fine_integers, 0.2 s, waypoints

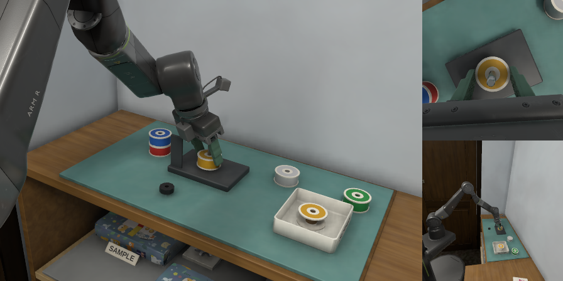R 483 -517 837, 10 -37 -92, -97 -26 0, 55. Base. Camera -321 -124 1311, 80 -40 -44, -42 -91 5
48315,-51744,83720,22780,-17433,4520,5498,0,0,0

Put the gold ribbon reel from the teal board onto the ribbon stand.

48276,-51737,83304,22785,-17425,4530,4908,-5,5,0
